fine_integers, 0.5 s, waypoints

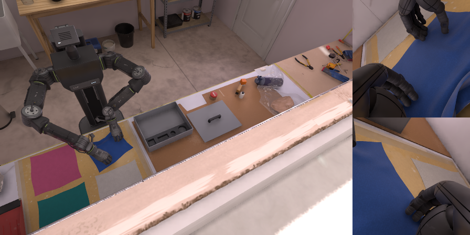R 635 -38 14, -2 3 -100, 70 71 1, 36, tips 13 14 105, 18 63 105, 3 63 105, -10 64 102, -23 66 92. L 522 58 15, 0 -3 -100, -100 -2 0, 26, tips 13 -20 104, 18 -58 105, 3 -59 105, -11 -59 102, -23 -61 92. Base. Camera 1249 38 1248, -47 31 -83, 45 89 7
63464,-3753,1444,-11823,-28761,-322,3646,1281,1409,10453,1801,6348,10533,327,6282,10501,-1039,6411,10248,-2274,6567,9155,52191,5830,1458,22339,-21798,396,2590,1281,-2003,10393,1771,-5837,10513,341,-5870,10504,-1056,-5893,10192,-2343,-6131,9161,0,0,0

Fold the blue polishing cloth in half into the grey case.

64106,-3865,873,-12320,-28627,-357,3558,1281,1609,10453,1753,6347,10546,293,6425,10578,-1038,6423,10248,-2262,6501,9153,49086,5555,1406,22321,-21793,358,342,1383,-3843,9870,1770,-4897,10214,341,-5373,10305,-1056,-5393,10192,-2343,-5531,9161,-2,-2,1
